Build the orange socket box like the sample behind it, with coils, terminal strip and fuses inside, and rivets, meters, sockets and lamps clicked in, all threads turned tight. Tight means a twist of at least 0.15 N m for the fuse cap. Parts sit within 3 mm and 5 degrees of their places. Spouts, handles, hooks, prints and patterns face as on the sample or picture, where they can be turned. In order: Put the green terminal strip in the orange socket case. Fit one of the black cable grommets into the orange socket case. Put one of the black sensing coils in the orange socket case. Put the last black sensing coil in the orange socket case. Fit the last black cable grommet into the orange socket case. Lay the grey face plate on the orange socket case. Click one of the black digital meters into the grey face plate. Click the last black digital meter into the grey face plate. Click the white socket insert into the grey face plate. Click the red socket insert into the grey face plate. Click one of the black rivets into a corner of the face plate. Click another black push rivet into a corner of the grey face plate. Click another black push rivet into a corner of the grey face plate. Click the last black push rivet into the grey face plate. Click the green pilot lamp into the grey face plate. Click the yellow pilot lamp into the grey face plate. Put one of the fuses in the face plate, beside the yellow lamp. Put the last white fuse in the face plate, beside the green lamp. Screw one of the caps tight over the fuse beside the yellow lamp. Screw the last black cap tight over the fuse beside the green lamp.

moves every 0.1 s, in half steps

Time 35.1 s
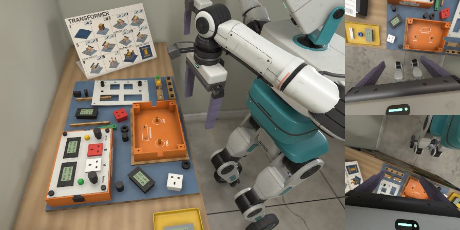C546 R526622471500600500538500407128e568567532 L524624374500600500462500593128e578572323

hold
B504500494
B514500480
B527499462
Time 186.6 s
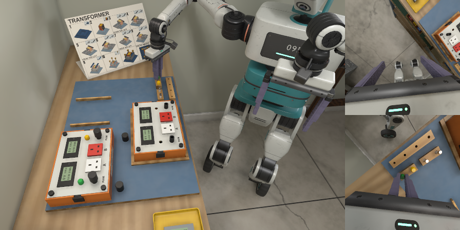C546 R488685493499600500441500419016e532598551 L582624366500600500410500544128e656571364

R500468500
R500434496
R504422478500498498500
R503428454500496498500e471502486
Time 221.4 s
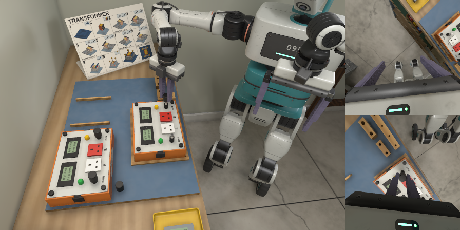C546 R500664431500600500581500441025e492609505 L582624366500600500410500544128e656571364

R500526500
R500526500
R500518500
R500508502
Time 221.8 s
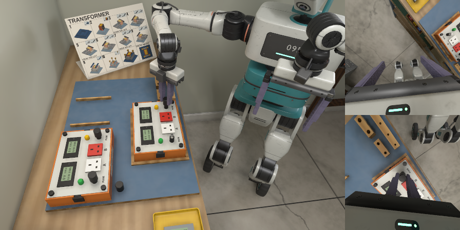C546 R500669431500600500581500441025e493610506 L582624366500600500410500544128e656571364

R500502502
R498502500
R498502498
R500502496
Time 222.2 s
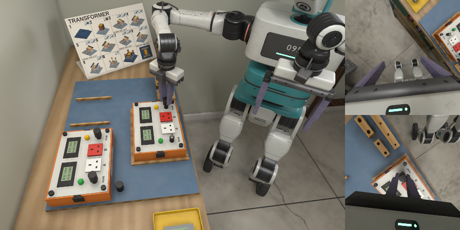C546 R500669431500600500581500441025e493610506 L583624367500600500410500544128e656571364

R502502494
R504502498
R504502502
hold
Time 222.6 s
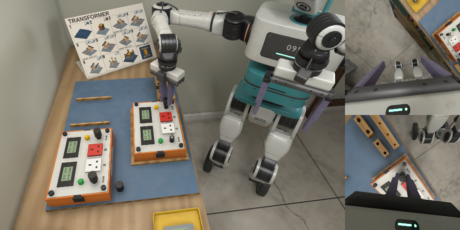C546 R500670431500600500581500441025e493610506 L582624366500600500410500544128e656571364

R498500504
R498504502
R498508498
hold
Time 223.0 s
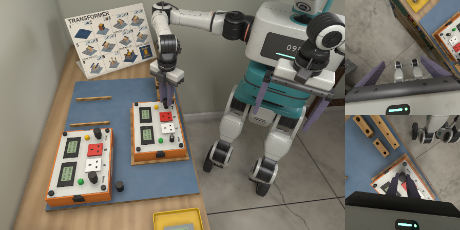C546 R500671431500600500581500441025e493610506 L583624366500600500410500544128e656571364

hold
hold
R500502500500544500500
R500502500500588500500
